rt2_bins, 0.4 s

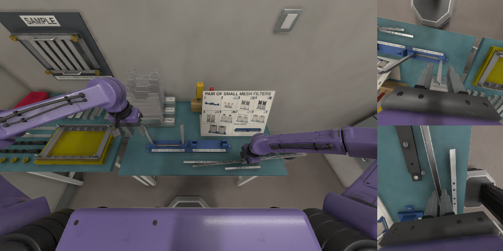R 370 -311 754, 0 1 -100, -99 -10 0, 10. L 401 213 1005, 0 -6 -100, 0 100 -6, 36. Base. Head 0 55. Camera 124 -1 1448, 57 0 -82, 0 -100 0

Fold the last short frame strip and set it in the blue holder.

0 144 164 185 126 128 124 254 131 127 152 70 128 128 156 128 128 128 128 128
